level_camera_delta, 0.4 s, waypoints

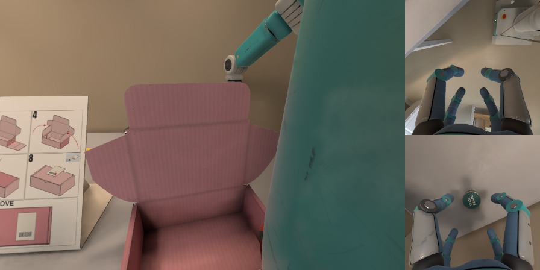R 125 217 680, -1 100 -1, -26 1 96, 88, tips 0 -51 123, 51 0 123, 0 51 123, -51 0 123. L -358 143 -105, -13 99 6, 96 11 26, 44, tips 0 29 123, 29 0 123, 0 -29 123, -29 0 123. Base. Head -60 23. Camera 1127, 0 40 92, 100 0 0

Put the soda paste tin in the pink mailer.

R502514500500500500501t500500500i500500500m500500500r500500500 L500500500500500500501t500500500i500500500m500500500r500500500 B500500500 E500500
